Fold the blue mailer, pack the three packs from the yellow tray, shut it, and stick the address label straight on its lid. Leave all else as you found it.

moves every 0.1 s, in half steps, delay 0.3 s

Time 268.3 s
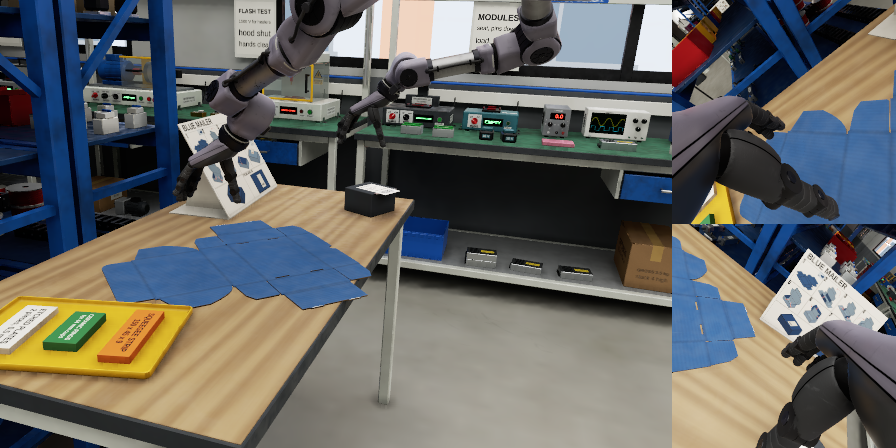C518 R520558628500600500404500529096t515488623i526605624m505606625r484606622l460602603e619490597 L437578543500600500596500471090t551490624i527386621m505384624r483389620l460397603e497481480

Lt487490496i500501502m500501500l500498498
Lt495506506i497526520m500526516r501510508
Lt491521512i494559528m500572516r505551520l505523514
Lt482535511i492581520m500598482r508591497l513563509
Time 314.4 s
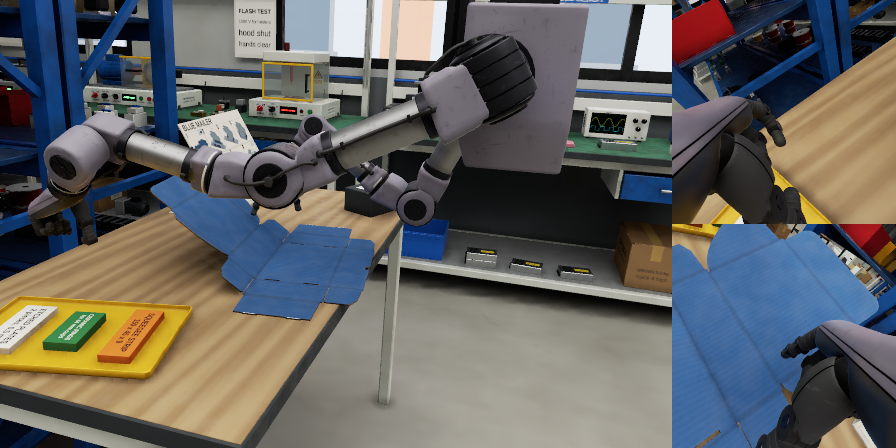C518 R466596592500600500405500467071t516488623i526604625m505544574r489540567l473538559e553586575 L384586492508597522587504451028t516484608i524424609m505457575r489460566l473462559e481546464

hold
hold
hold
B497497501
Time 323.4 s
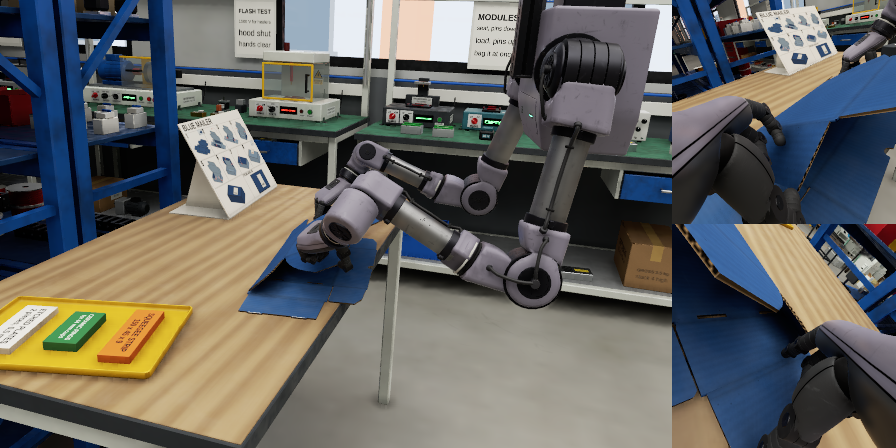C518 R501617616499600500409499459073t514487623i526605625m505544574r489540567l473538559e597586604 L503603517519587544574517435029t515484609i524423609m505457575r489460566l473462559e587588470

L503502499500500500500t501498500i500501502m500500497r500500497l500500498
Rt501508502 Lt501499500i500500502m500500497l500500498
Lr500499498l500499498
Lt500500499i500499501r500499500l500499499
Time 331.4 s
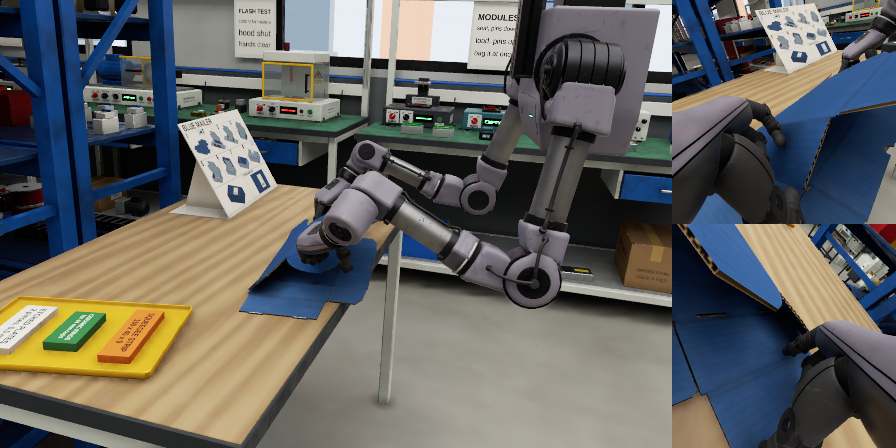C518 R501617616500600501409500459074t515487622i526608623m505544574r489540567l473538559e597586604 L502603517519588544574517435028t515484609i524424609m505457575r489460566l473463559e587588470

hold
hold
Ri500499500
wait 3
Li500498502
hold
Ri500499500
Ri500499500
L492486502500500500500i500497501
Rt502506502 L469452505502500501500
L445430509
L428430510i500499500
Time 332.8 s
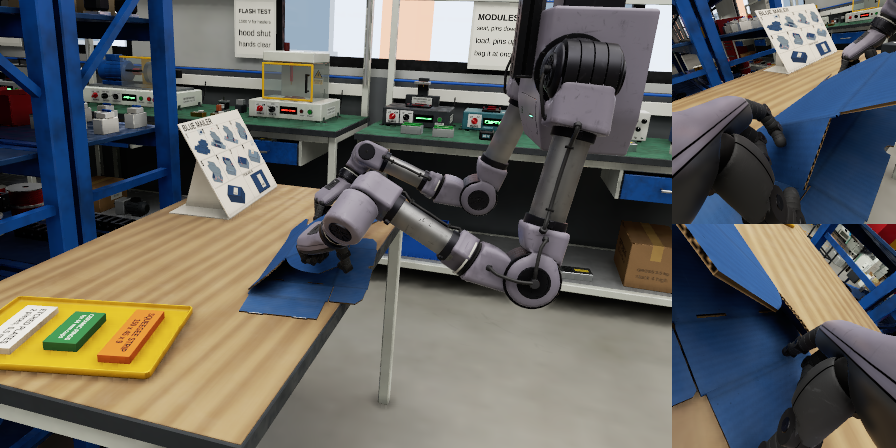C518 R501617616500600500409500459075t515486622i526607624m505544574r489540567l473538559e597586604 L502603517519588544574517435028t515484609i524424610m505457575r489460566l473463559e587588470

Ri500499500 L420440512500498500500
L416450512i500501499
Rt502506501 L410462506i500502499
L410476494
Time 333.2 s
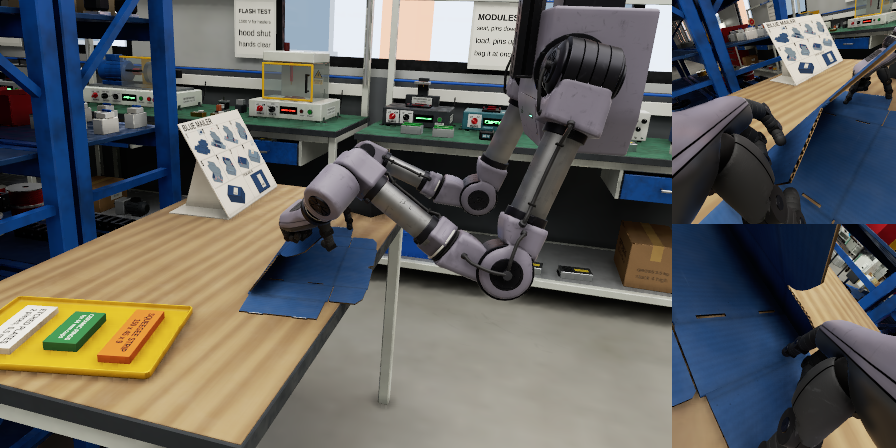C518 R501617616499600500409499459075t515485622i526607624m505544574r489540567l473538559e597586604 L491590519519587545574518435029t515484609i524421611m505457575r489460566l473463559e574585473

L408486479
L409496461499500502500
Ri500499500 L417504444
Ri500499500 L426508429
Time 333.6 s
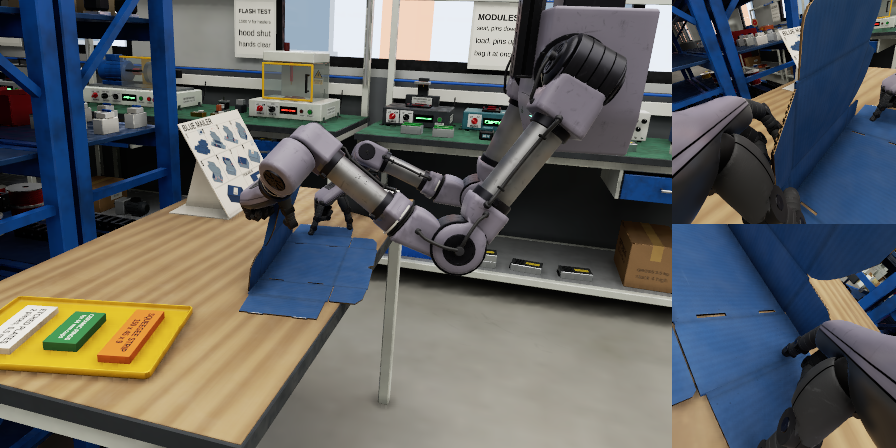C518 R501617616500600500409500459074t515486622i526607624m505544574r489540567l473538559e597586604 L472582520519587545574518435029t515484609i524423610m505457575r489460566l473463559e554575478

Rt501506502i500499500 L446510434
Ri500499500 L475508461
hold
hold
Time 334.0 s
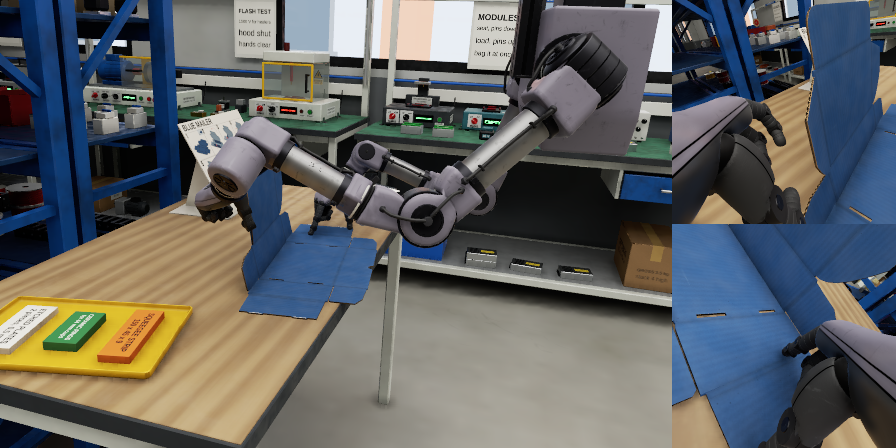C518 R501617616500600500409500459074t515486622i526607624m505544574r489540567l473538559e597586604 L453581510519587545574518435029t515484609i524423610m505457575r489460566l473463559e539562473

Ri500500499 L503502499498500499500
hold
hold
Rt501506501i500500499
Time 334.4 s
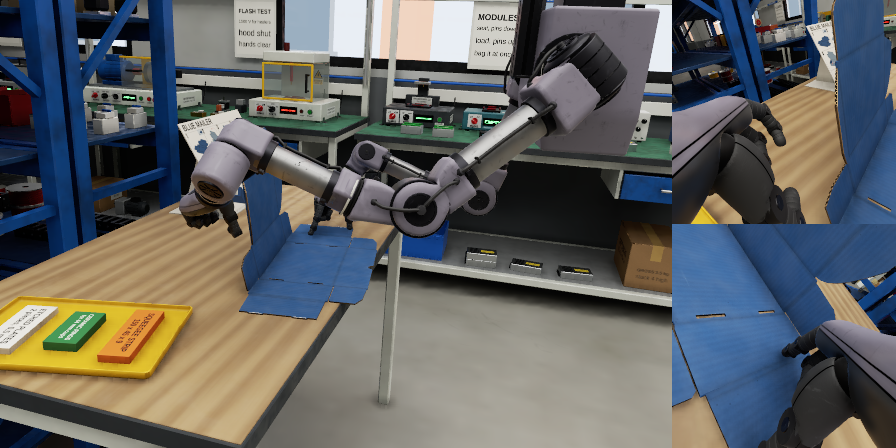C518 R501617616499600500409499459075t515486622i526607624m505544574r489540567l473538559e597586604 L450582506519587545574518435029t515484609i524423610m505457575r489460566l473463559e537559471

L504502498
hold
hold
hold
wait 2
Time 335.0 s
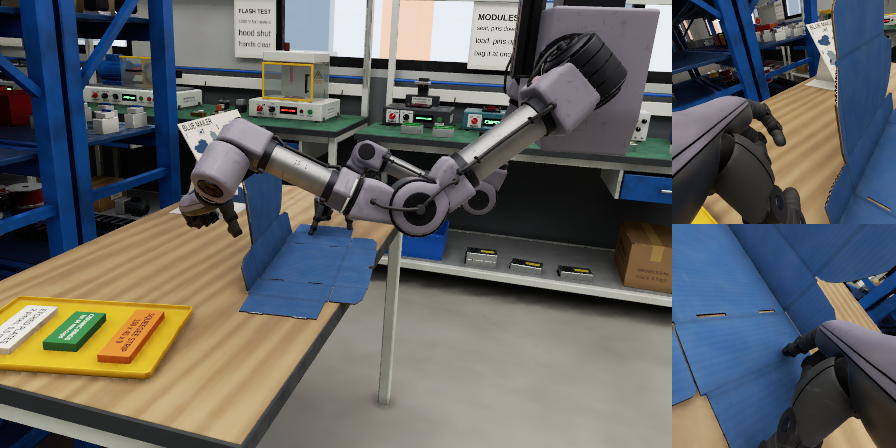C518 R501617616500600500409500459074t515486622i526607624m505544574r489540567l473538559e597586604 L450582506519587545574517435029t515484609i524423610m505457575r489460566l473463559e537559472

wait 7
Ri500499500
Ri500499500
Ri500499500
Ri500499500
Ri500499500
hold
hold
hold
L507506539497500498500
L513508578495500497500
Ri500499500 L531502592
L551494574500498500500
L578492538503498502500
L598494504503498502500
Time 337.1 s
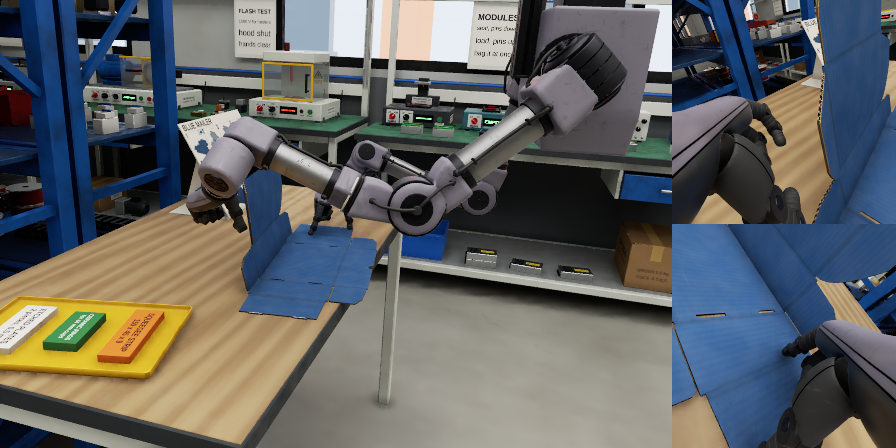C518 R501617616500600500409500459074t515486622i526607624m505544574r489540567l473538559e597586604 L451583517520588543574515434028t515484609i524423610m505457575r489460566l473463559e537560478

L608502484
L606512483
L601526484
L599540483i500501500
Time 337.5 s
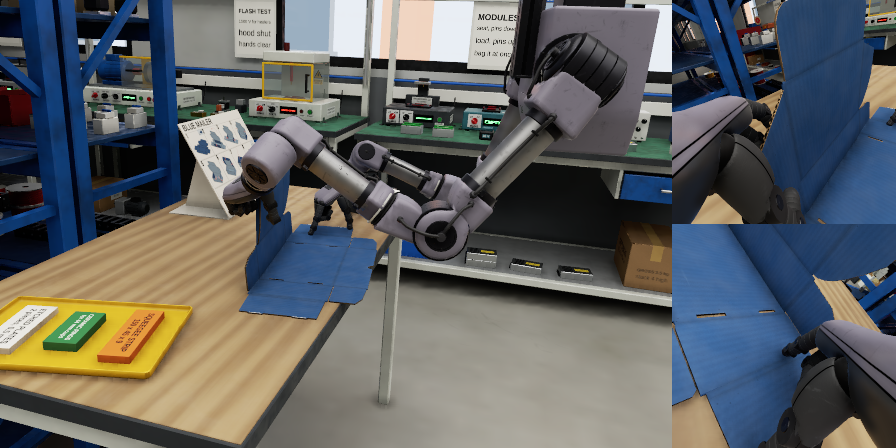C518 R501617616500600500409500459074t515486622i526607624m505544574r489540567l473538559e597586604 L468581523517588544575517436029t515484609i524423610m505457575r489460566l473463559e550572483

L592552484501502498500
L587562485
L571562487
L553558490
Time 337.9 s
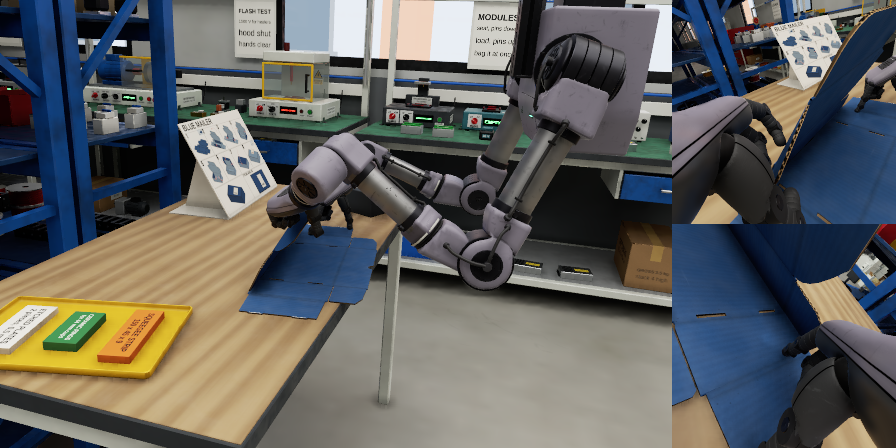C518 R501617616500600500409500459075t515486622i526607624m505544574r489540567l473538559e597586604 L490587520517588544575517436029t515484609i524423610m505457575r489460566l473463559e569583477

L537550492499502497500
L528540493498502496500
L517526496
hold
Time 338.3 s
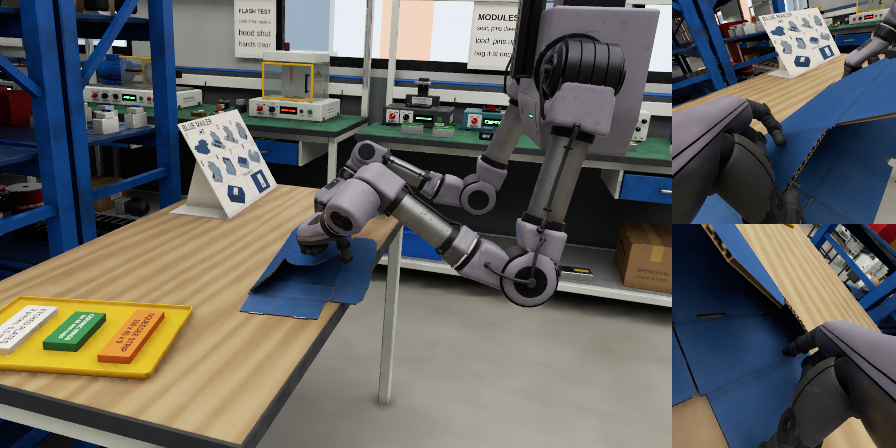C518 R501617616500600500409500459074t515486622i526607624m505544574r489540567l473538559e597586604 L503600518518588545575517436029t515484609i524423609m505457575r489460566l473463559e587588472

L506504499i500502500
Lt501498499
hold
Li500503501
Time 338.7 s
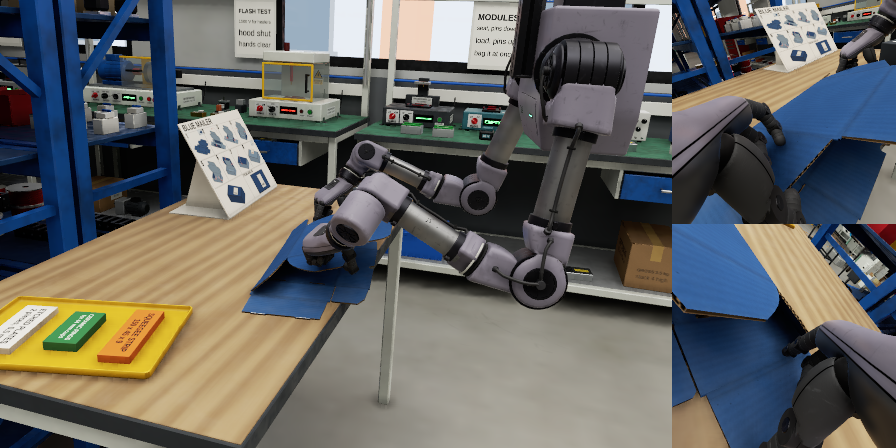C518 R501617616500600500409500458075t514486622i526607624m505544574r489540567l473538559e597586604 L505604518519588544575516436030t515485609i524423609m505457575r489460566l473463559e591588471

Rt502506502
hold
hold
Rt503506502i500499500 Lt499498499
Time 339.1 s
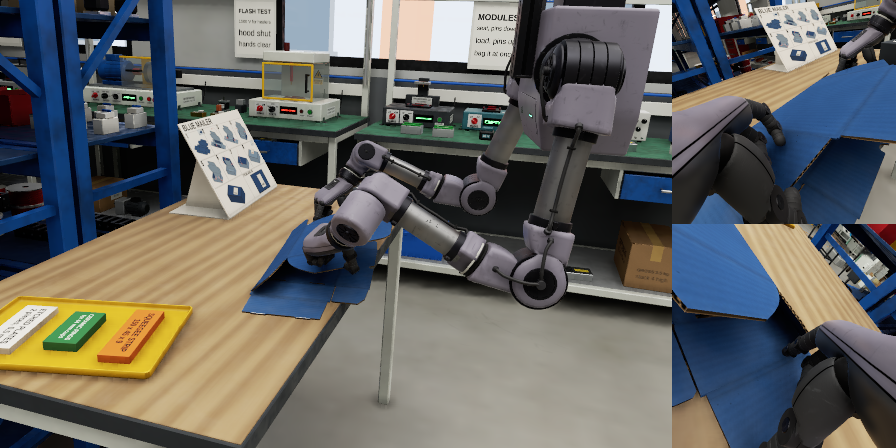C518 R501617616500600500409500458074t514486622i526607624m505544574r489540567l473538559e597586604 L505604518519588544575516436029t516484608i524423609m505457575r489460566l473463559e591588471

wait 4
Rt503506501
hold
hold
hold
Ri500499500
Ri500499500 Lt499499500i500501500
hold
Rt503506502
Lt499498500i500501500
hold
Rt504506502
hold
Li500501500
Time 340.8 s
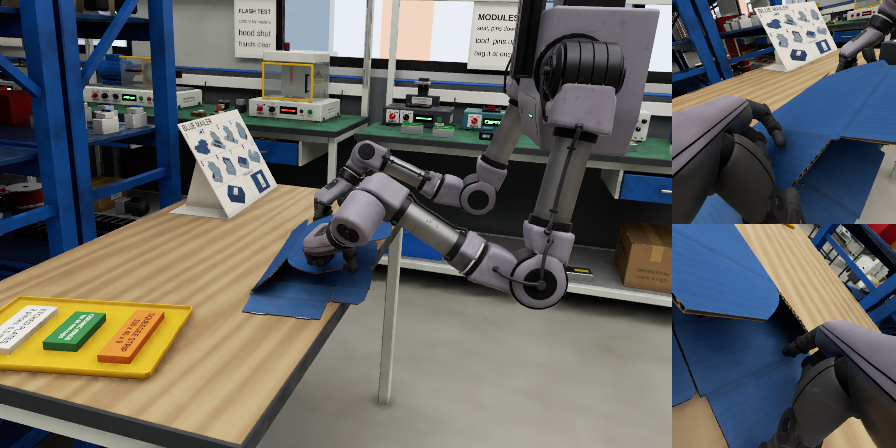C518 R500617616499600500409500458075t515485622i526607624m505544574r489540567l473538559e597586604 L505604518519588544575516436028t515484608i524424610m505457575r489460566l473463559e591588471

hold
hold
Ri500500499
hold
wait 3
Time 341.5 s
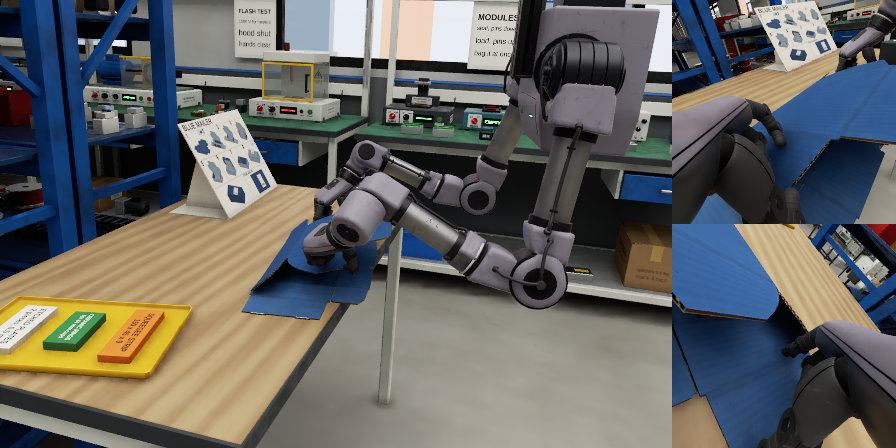C518 R501617616500600500409500458074t515487622i526607624m505544574r489540567l473538559e597586604 L505604518519588544575516436028t515484608i524424609m505457575r489460566l473463559e591588471

Lt500498499
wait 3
Lt500498500i500500501
L487476502500500500500t500497500
L465440504502496501500
L442422507t500497499
Ri500499500 L429426508
Ri500499500 L418438511i500500499
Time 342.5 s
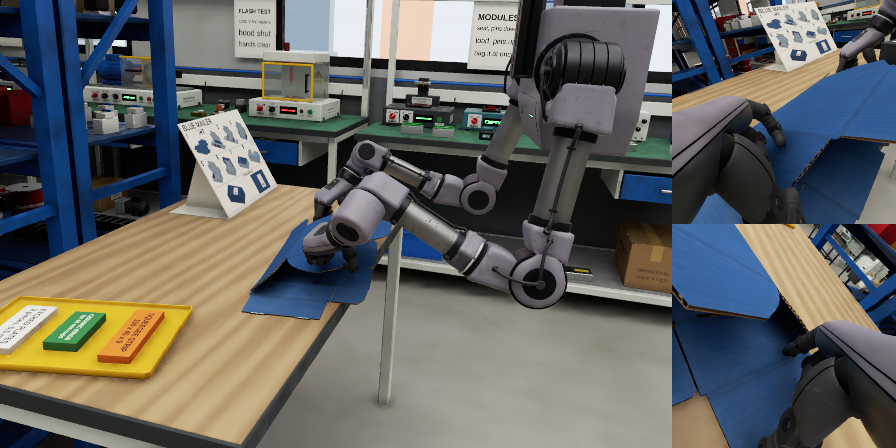C518 R501617616500600501409500458074t515487622i526608623m505544574r489540567l473538559e597586604 L504602518519588544575516436028t516484608i524424610m505457575r489460566l473463559e589588472

Rt501505501 L411450511t500501501
L422466509499500502500t500502501
L443480505
Rt500505501i500499500 L460492501t500502500
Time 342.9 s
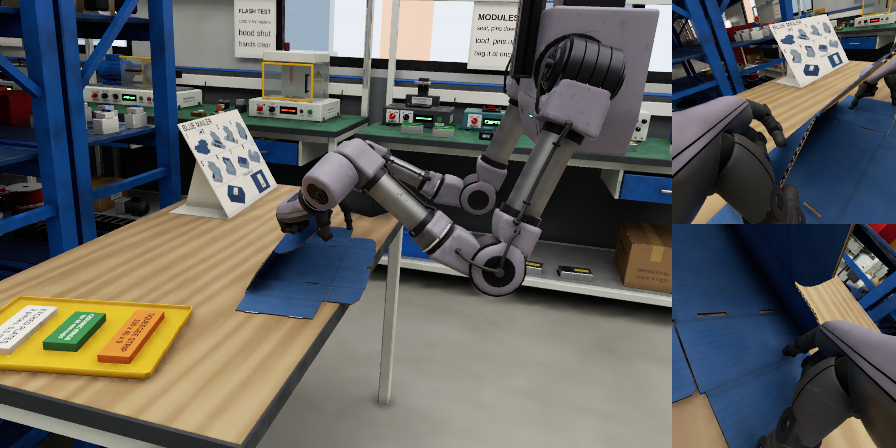C518 R501617616500600501409500459074t517487622i526608623m505544574r489540567l473538559e597586604 L489586520518587545576517437025t516481607i524424610m505457575r489460566l473463559e571584476

L467496501
Rt500505501 L471498501
Rt500505501 L473498502
L477500500
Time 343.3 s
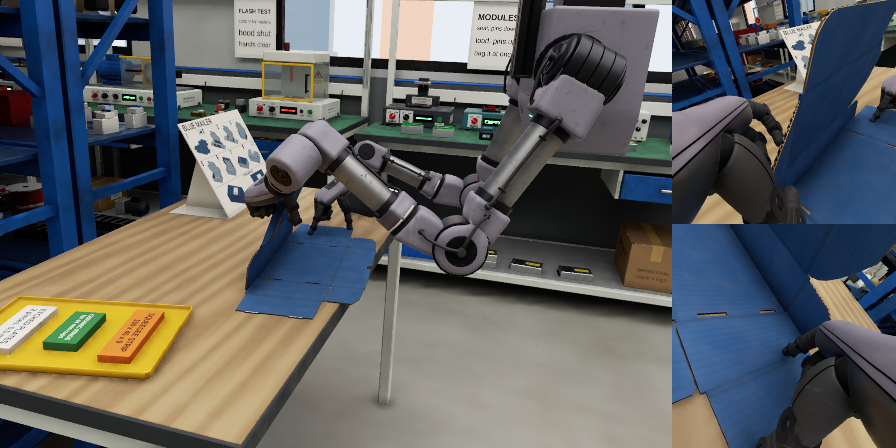C518 R501617616500600501409500459074t516487622i526608623m505544574r489540567l473538559e597586604 L475581522518587545576517437027t516483608i524424609m505457575r489460566l473463559e557577480

L477502500
Rt499505501i500498500 L478504501
L478502501
L478504501
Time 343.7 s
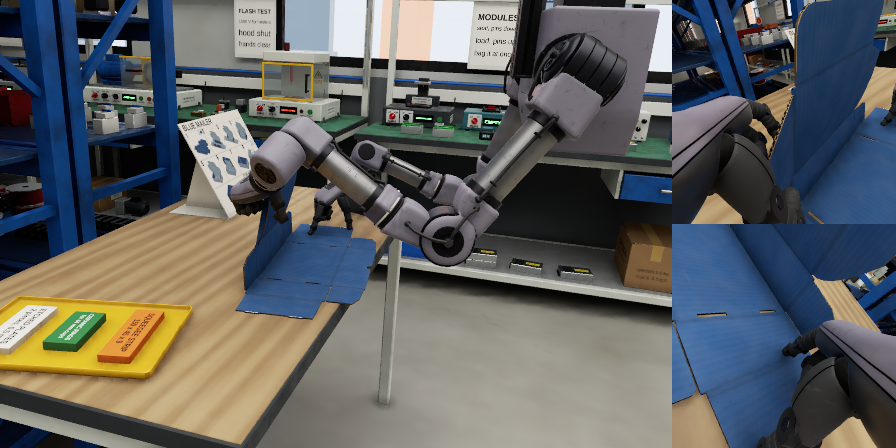C518 R501617616500600501409500459074t516487622i526608623m505544574r489540567l473538559e597586604 L469580523518588545576517437028t516484608i524424609m505457575r489460566l473463559e552574482

L479504499
L467508477498500499500
L449510445497502498500
Rt499505501 L452508417
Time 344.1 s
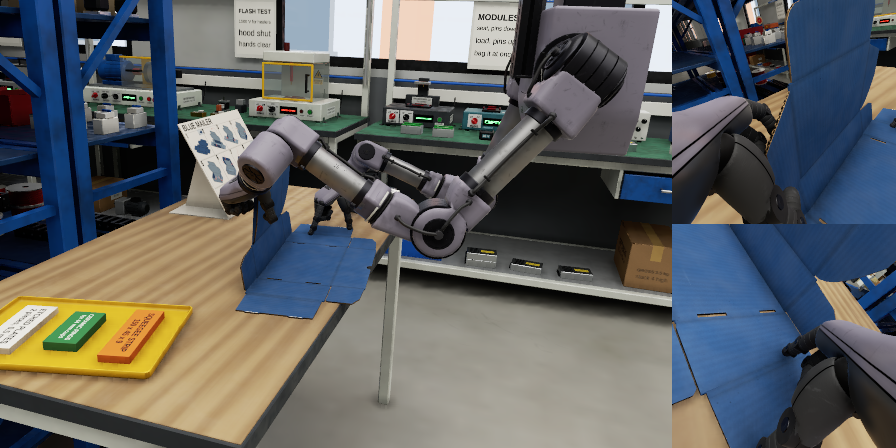C518 R501617616500600500409500459074t516487622i526607624m505544574r489540567l473538559e597586603 L463581524518588545576517437028t516484608i524424609m505457575r489460566l473463559e548571483

L473502406
L492502429
Rt499505501 L498502468
hold
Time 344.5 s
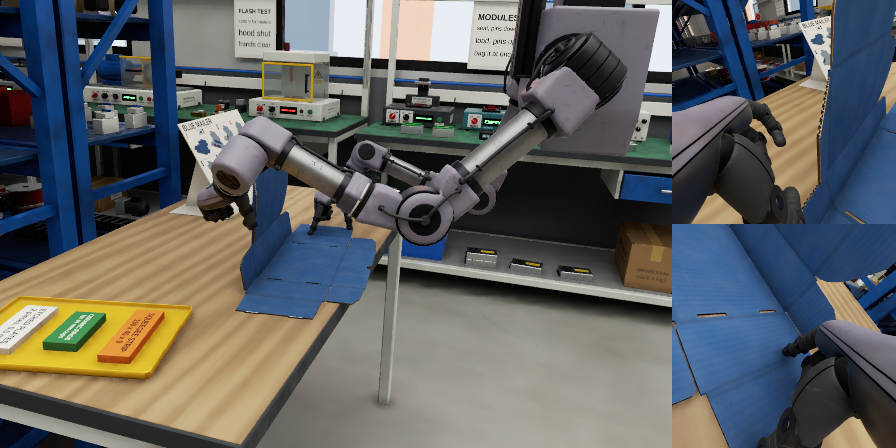C518 R501617616500600500409500459074t516487622i526607624m505544574r489540567l473538559e597586603 L454582514519588544575515436028t516484608i524424609m505457575r489460566l473463559e540564477

Rt499505501
hold
hold
L504502498
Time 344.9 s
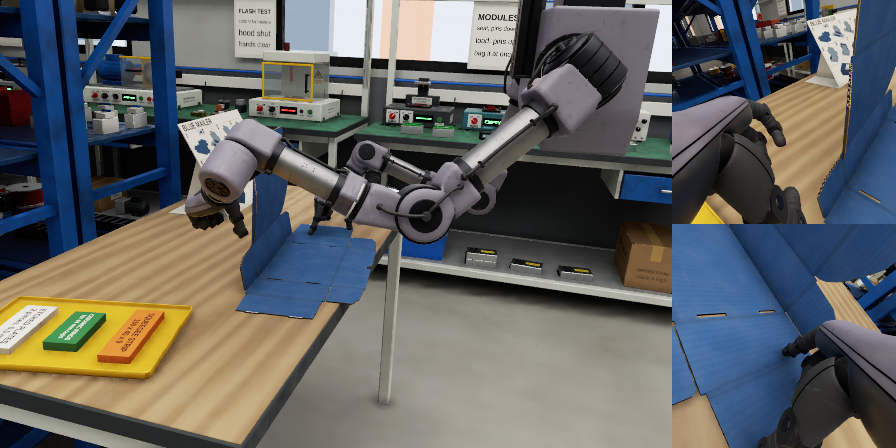C518 R501617616500600500409500459074t515487622i526607624m505544574r489540567l473538559e597586603 L452582505519588544575516436028t516484608i524424609m505457575r489460566l473463559e539561471

Ri500499500 L507504497
hold
hold
Rt498505501
hold
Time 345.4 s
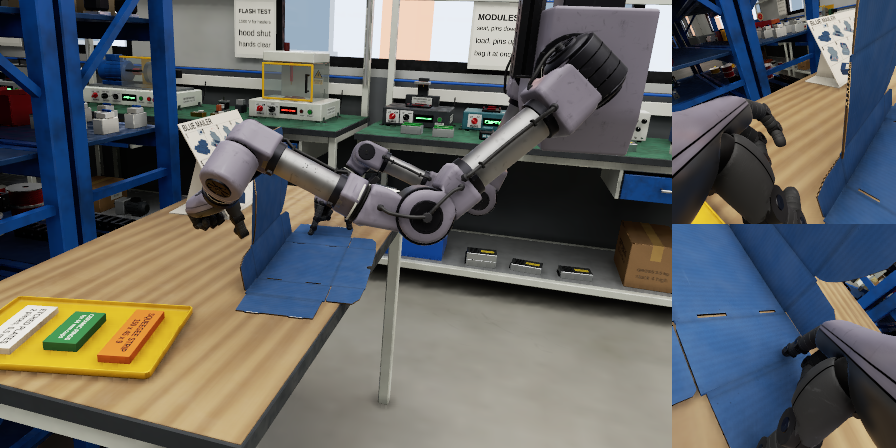C518 R501617616500600500409500459074t515487622i526607624m505544574r489540567l473538559e597586603 L453583505519588544575515436028t516484608i524424609m505457575r489460566l473463559e539562471

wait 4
Ri500499500
Ri500499500
Ri500499500
Ri500499500
Ri500499500
Ri500499500
Ri500499500
Ri500499500
Ri500499500
Ri500499500
Ri500499500
Ri500499500
Ri500499500
Ri500499500
Ri500499500
Ri500499500
Ri500499500
Ri500499500
Ri500499500
R507516493501492503500 L517508499502502501500
R500496484505472508500 L561528500507510507500
R490474475506454513500 L602550502513516513500
R475462468508446517500t500503500 L617556508516518519500
R462462463511446516500t501498500i500503499 L618552518516516524500
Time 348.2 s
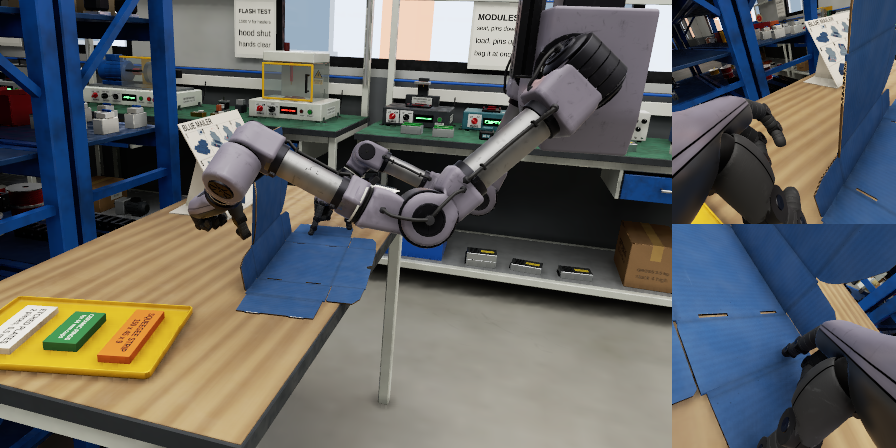C518 R501617615498600501410499456072t515487622i526606624m505544574r489540567l473538559e597586603 L455584505518588544574517435028t516484608i524424609m505457575r489460566l473463559e541563470

R457480448511446516500t501496500i500503499 L619546528516514528500
R462496432511448516500 L622544535514512530500
R472508424511452516500t501499500 L619540543509510531500
R480514422509454515500t501500500 L616538552502508532500
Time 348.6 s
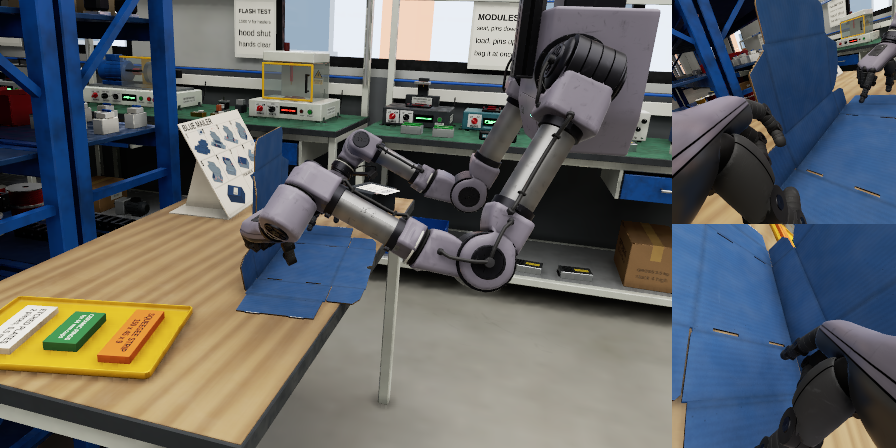C518 R494610608486599506434495425068t514490623i526602625m505544574r489540567l473538559e590584603 L479595508510585551562535429028t516484608i524424609m505457575r489460566l473463559e563577460

R487516426509458515500 L611536561496508530500
R493514439509468512500 L610536565489508526500
R497508467506482506500 L607538566482508522500
R500504493 L591534558480506518500
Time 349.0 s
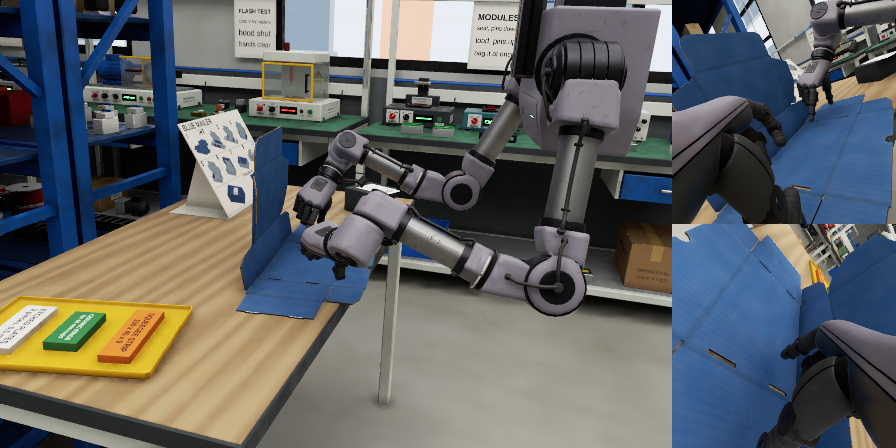C518 R488612592472596505466495406070t515488623i526603625m505544574r489540567l473538559e582581592 L504603518494584554547550427028t516484608i524424609m505457575r489460566l473463559e592586458

R500510504 L549518535488504509500
R500518500 L514506511494502501500
R499522494
R502522497
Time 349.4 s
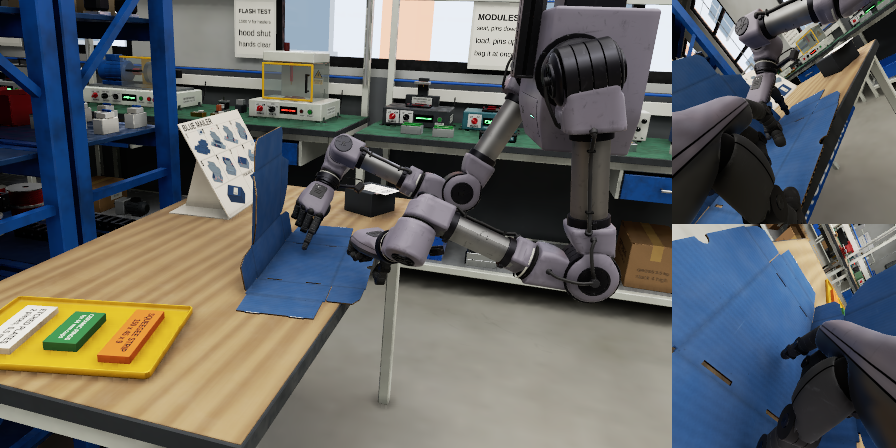C518 R487614586468595505477498403071t515488623i526603625m505544574r489540567l473538559e580580586 L525610531482588544535548420028t516484608i524424609m505457575r489460566l473463559e617589482

R506522501
R507526500
hold
R507526500501500498500
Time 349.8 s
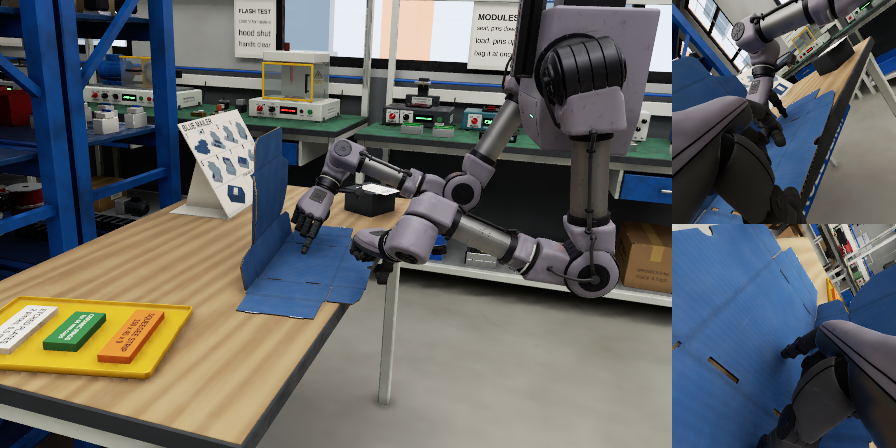C518 R487616586467594505477497403071t515488623i526605625m505544574r489540567l473538559e581581586 L525610531482589543535547419028t516484608i524424609m505457575r489460566l473463559e619588486

hold
Rt502500500
hold
hold
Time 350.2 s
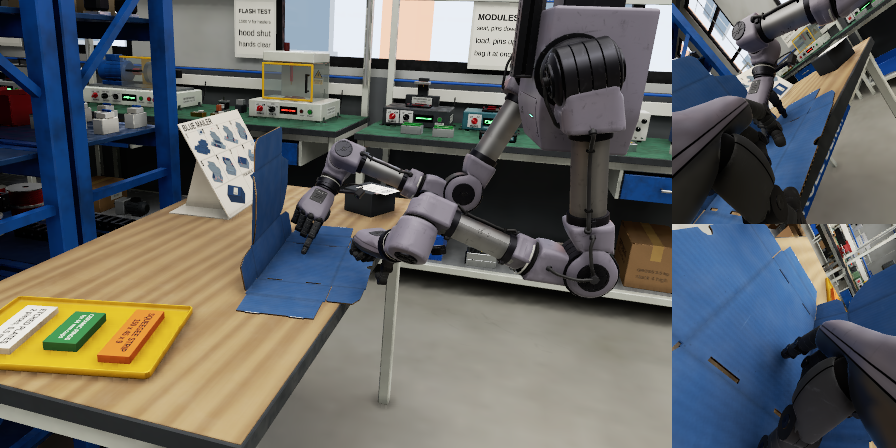C518 R487616586467594505477496403072t514488623i526604625m505544574r489540567l473538559e582581586 L525611531483589543535546419028t516484608i524424609m505457575r489460566l473463559e619588486

Rt503501500
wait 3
Rt504501500 L498520499502500501500
L496542500503500502500
Rt504502501 L494550499505500503500
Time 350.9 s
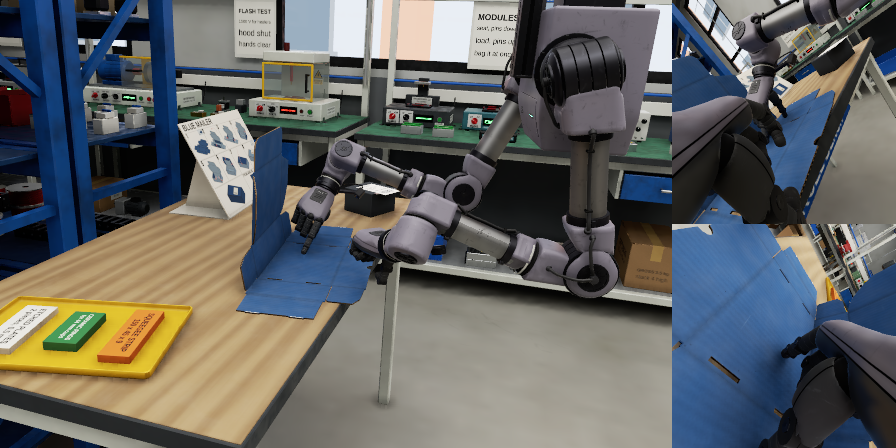C518 R487616586467594505477497403072t514487622i526605625m505544574r489540567l473538559e582581586 L525610531483589543535546419028t516484608i524424609m505457575r489460566l473463559e619588486

Rt504504501 L494548499505500503500
Rt505505502 L497530498
Rt505505501 L498510499
L483500501
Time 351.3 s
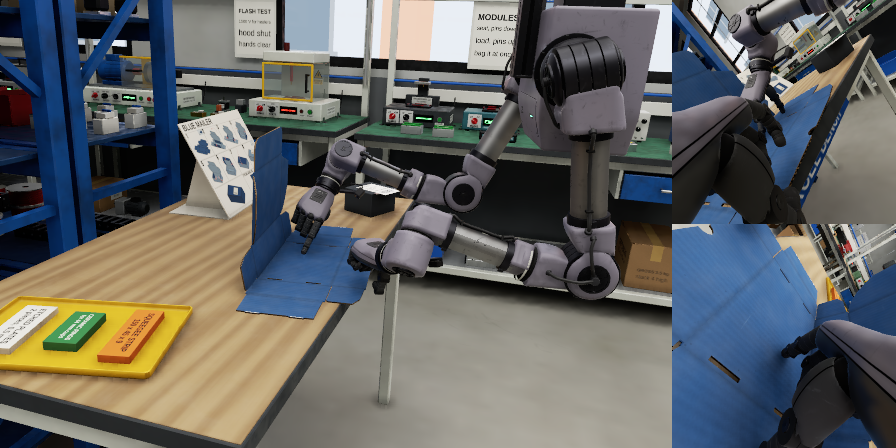C518 R487616586467594505477497403072t514487622i526605625m505544574r489540567l473538559e582581586 L523617531481587545534549420028t516484608i524424609m505457575r489460566l473463559e618588483

Rt505504501 L465492504
L465474504
L478460501
Ri500499500 L481448500502498501500
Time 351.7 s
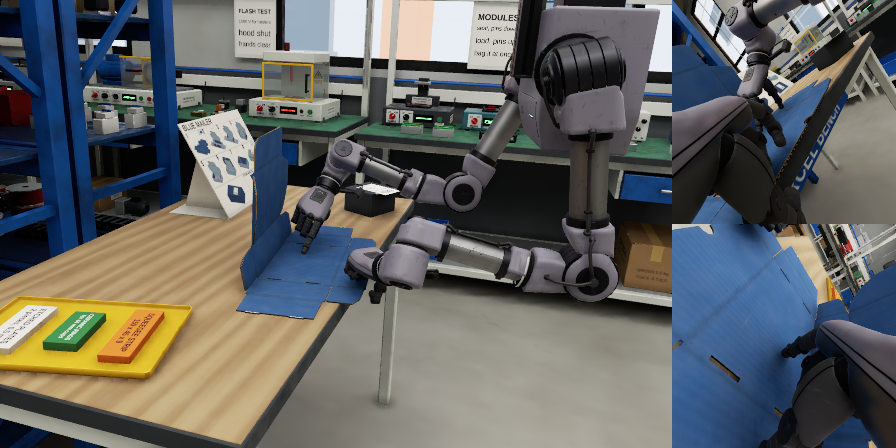C518 R487616586467594505477497403072t514488622i526606624m505544574r489540567l473538559e582581586 L521621532481587546534550420028t516484608i524424609m505457575r489460566l473463559e616589482

L477444503503500502500
Ri500498500 L470444503505500503500t498498499
L462452505505500503500t498497499
L456462506505500503500t497497499
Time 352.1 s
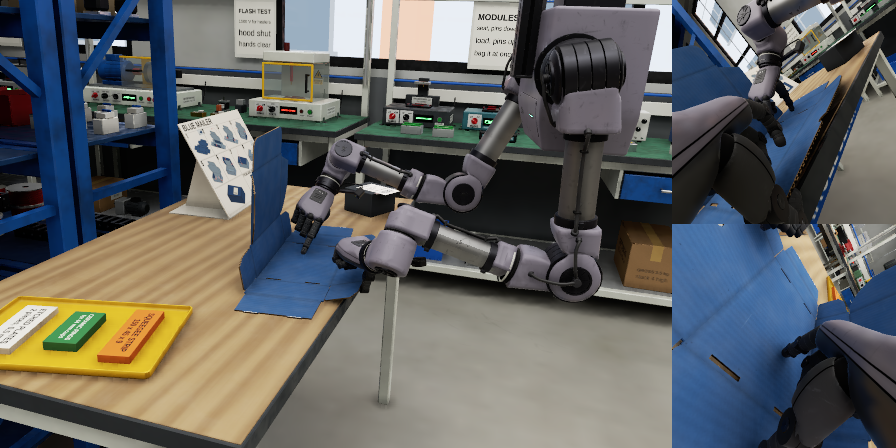C518 R487616586467594506476497403072t515488622i526606624m505544574r489540567l473538559e581581586 L515614532481586547534550421030t517485609i524424609m505457575r489460566l473463559e610590484

L451470507t497496499
L445482509498500499500
L443496509492500498500
Ri500500499 L443510512487500494500
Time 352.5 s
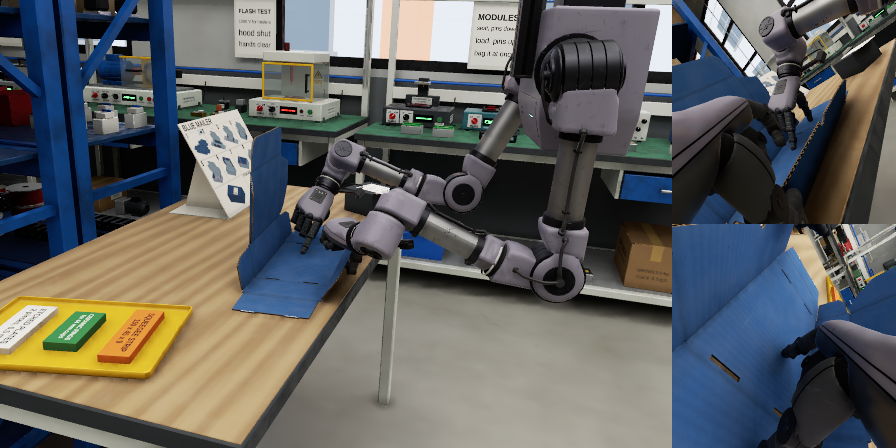C518 R487616586466594506476497403072t515488622i526605624m505544574r489540567l473538559e582581585 L507605533479584550533554423030t517485609i524424609m505457575r489460566l473463559e602590484

L449518511483500494500t497496498
Ri500501499 L460520508488500497500t497496499
L474520505494500499500
Ri500502499 L487516502
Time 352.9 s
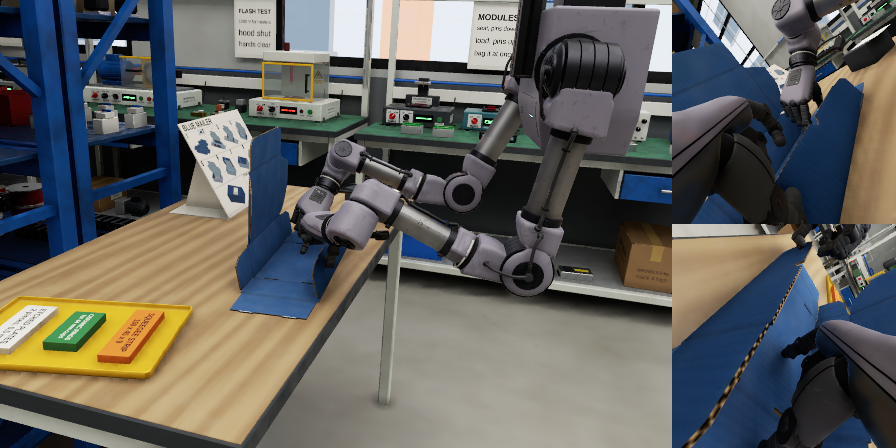C518 R486616586466594506476497403072t515488622i526605625m505544574r489540567l473538559e582581585 L495604535481587546534550420029t516484608i524424609m505457575r489460566l473463559e589589488

Lt497499500
L500504500
Ri500503498 Lt497500501
Lt497501501
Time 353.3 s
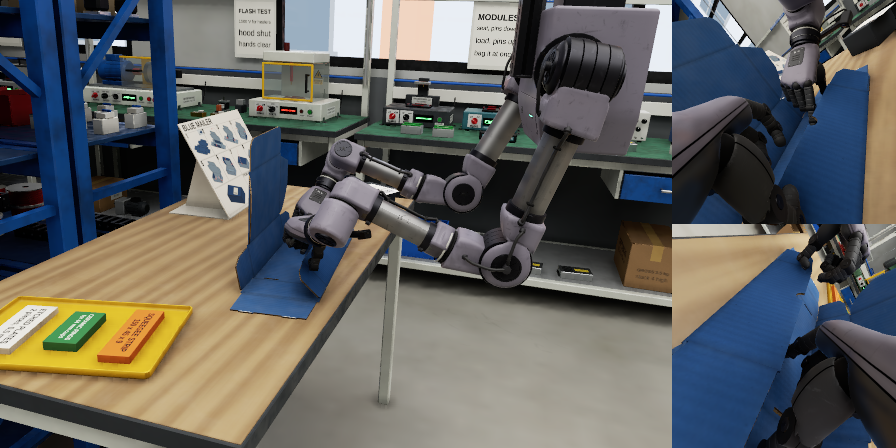C518 R486616586466594506476498403072t515488622i526605624m505544574r489540567l473538559e582581585 L489607537483590541535544418026t516482607i524424609m505457575r489460566l473463559e582587491

hold
Ri500503498 Lt496501501
Lt496501501
Ri500504498 Lt496502501
Rt503503501
Lt496502502
hold
Lt496502502
Ri500504498
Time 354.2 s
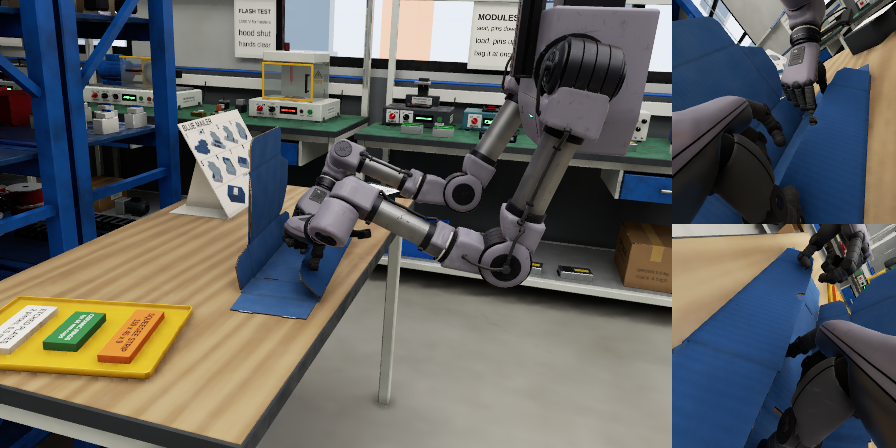C518 R486616586467594507476498403072t515488622i526606624m505544574r489540567l473538559e582581585 L489607537483590540536544418027t516483608i524424609m505457575r489460566l473463559e582587492

Lt496503501
Ri500505498
hold
hold
Ri500504498
Ri500503498
Ri500502498
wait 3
